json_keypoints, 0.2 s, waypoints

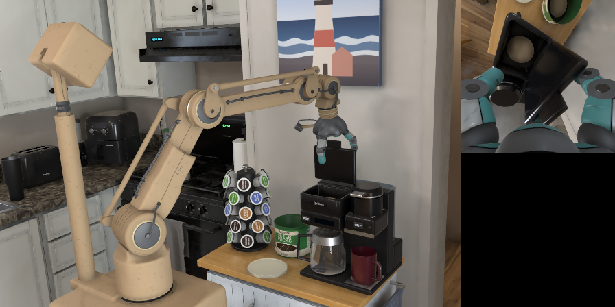R 670 -243 1307, 16 -1 -99, 99 -3 17, 112, tips 0 -66 120, 58 33 119, -57 33 120. Camera -832 -1015 1737, 76 60 -25, 61 -79 -6
{"arm": {"points": [650.4, -242.2, 1425.6, 605.3, -241.3, 1296.4, 735.0, -245.6, 1318.1], "thumb": [0.0, -65.8, 119.8], "index": [57.6, 33.2, 119.4], "middle": [-57.5, 33.2, 119.9]}}

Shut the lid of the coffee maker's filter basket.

{"arm": {"points": [619.4, -241.2, 1419.8, 569.8, -239.8, 1292.3, 700.0, -244.2, 1309.3], "index": [57.5, 33.5, 119.8], "middle": [-57.7, 33.7, 120.1]}}
